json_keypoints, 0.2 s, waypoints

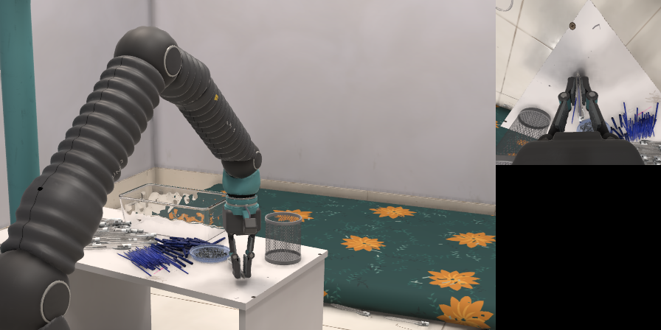R 108 610 26, 2 -2 -100, -80 -60 0, 8. Camera 739 -794 604, -39 89 -23, 91 40 1
{"arm": {"points": [106.0, 611.9, 146.4, 119.4, 618.1, 26.5, 96.7, 601.2, 26.4]}}

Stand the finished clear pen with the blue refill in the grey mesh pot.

{"arm": {"points": [105.8, 634.6, 178.1, 125.6, 628.5, 59.5, 110.9, 614.9, 59.4]}}
